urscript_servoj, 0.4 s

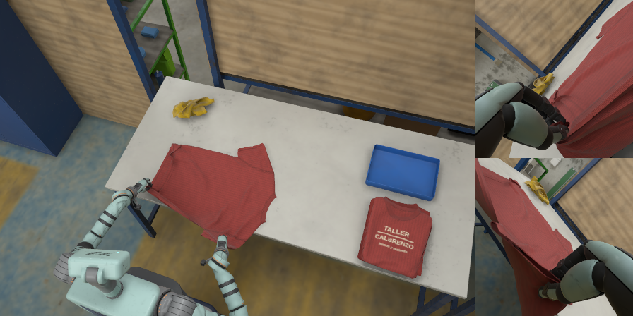R joints 2 46 -21 131 37 -70 52, 399 -222 966, 25 6 -97, 93 25 26, 0, tips 13 32 106, 18 42 106, 3 40 105. L joints 18 26 -10 89 36 -48 19, 572 266 924, 37 -6 -93, -91 16 -38, 1, tips 15 -33 104, 18 -47 105, 4 -46 104. Torso joints 356. Base. Camera -144 -683 2877, 45 25 -86, 34 -93 -9
servoj([0.0343, 0.8049, -0.3704, 2.2830, 0.6493, -1.2216, 0.9060]) # right
rq_move(255) # right
set_thumb([0.013, 0.032, 0.106]) # right
set_index([0.018, 0.042, 0.106]) # right
set_middle([0.003, 0.040, 0.105]) # right
servoj([0.3213, 0.4612, -0.1731, 1.5588, 0.6344, -0.8430, 0.3276]) # left
rq_move(252) # left
set_thumb([0.015, -0.033, 0.104]) # left
set_index([0.018, -0.047, 0.105]) # left
set_middle([0.004, -0.046, 0.104]) # left
set_torso([0.356])
set_base([0.000, 0.000, 0.0000])

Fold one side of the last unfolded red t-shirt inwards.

servoj([0.1904, 0.7871, -0.3483, 2.2670, 0.7802, -1.4009, 0.9887]) # right
rq_move(254) # right
set_thumb([0.014, 0.053, 0.098]) # right
set_index([0.016, 0.029, 0.100]) # right
set_middle([0.004, 0.034, 0.102]) # right
servoj([0.3425, 0.4701, -0.1782, 1.5445, 0.6703, -0.9062, 0.3453]) # left
rq_move(255) # left
set_thumb([0.015, -0.047, 0.098]) # left
set_index([0.017, -0.037, 0.101]) # left
set_middle([0.004, -0.043, 0.103]) # left
